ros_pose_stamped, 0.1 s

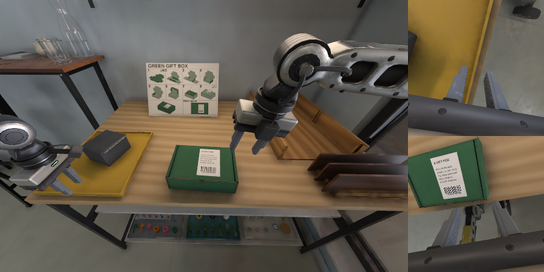R 375 -105 198, 11 17 -98, -3 -98 -17, 50. L 345 403 65, 0 0 -100, -100 3 0, 28. Base. Head 0 40. Camera 125 0 448, 76 0 -64, 0 -100 0
right_pose: {position: {x: 0.3753, y: -0.1053, z: 0.1982}, orientation: {x: -0.995, y: 0.022, z: -0.054, w: 0.086}}
right_gripper: {position: 0.0505}
left_pose: {position: {x: 0.3451, y: 0.4025, z: 0.0653}, orientation: {x: 0.697, y: -0.717, z: 0.001, w: 0.001}}
left_gripper: {position: 0.0281}
base: {forward: 0.0000, left: 0.0000, turn_left: 0.000}
head: {pan: -0.001, tilt: 0.700}

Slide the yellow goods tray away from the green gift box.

right_pose: {position: {x: 0.3753, y: -0.1050, z: 0.1981}, orientation: {x: -0.995, y: 0.022, z: -0.055, w: 0.086}}
left_pose: {position: {x: 0.3451, y: 0.4026, z: 0.0608}, orientation: {x: 0.697, y: -0.717, z: 0.001, w: 0.002}}
base: {forward: -0.0001, left: 0.0000, turn_left: 0.000}
head: {pan: 0.001, tilt: 0.699}
